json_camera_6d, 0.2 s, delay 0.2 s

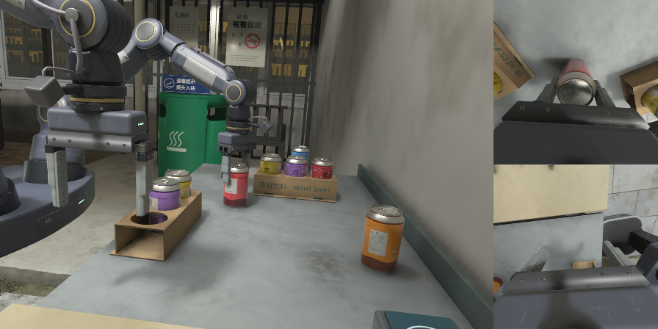R -194 49 476, -6 97 22, -99 -9 13, 106. L -29 32 972, -6 98 21, -62 13 -77, 65. Base. Camera 1142, 6 -98 -21
{"right": {"position": [-0.194, 0.049, 0.476], "rotation": [-0.143, 0.206, -0.968, -0.988, -0.086, 0.128], "gripper": 0.106}, "left": {"position": [-0.029, 0.032, 0.972], "rotation": [0.781, 0.176, -0.599, -0.622, 0.133, -0.771], "gripper": 0.065}, "base": [0.000, 0.000, 0.000]}

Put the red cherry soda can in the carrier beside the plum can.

{"right": {"position": [-0.194, 0.049, 0.476], "rotation": [-0.143, 0.206, -0.968, -0.988, -0.087, 0.128], "gripper": 0.106}, "left": {"position": [-0.028, -0.001, 0.965], "rotation": [0.781, 0.176, -0.599, -0.622, 0.134, -0.771], "gripper": 0.059}, "base": [0.000, 0.000, 0.000]}
